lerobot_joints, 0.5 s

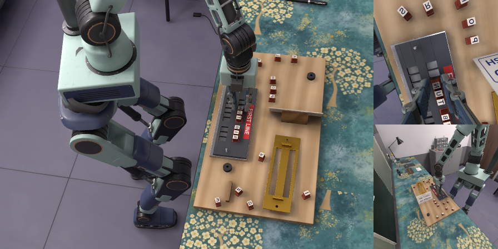R joints -13 34 -37 127 41 31 48, 388 -122 67, 1 0 -100, 97 -24 1, 24. Torso joints 324. Camera 319 -952 1270, -6 54 -84, 99 -5 -11
{"j1.pos": -13.5, "j2.pos": 33.8, "j3.pos": -37.3, "j4.pos": 127.4, "j5.pos": 41.4, "j6.pos": 30.9, "j7.pos": 48.2, "grip.pos": 18, "t1.pos": 324.4}

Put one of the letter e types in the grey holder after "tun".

{"j1.pos": -17.6, "j2.pos": 28.5, "j3.pos": -33.2, "j4.pos": 127.7, "j5.pos": 31.2, "j6.pos": 31.3, "j7.pos": 35.2, "grip.pos": 18, "t1.pos": 324.3}
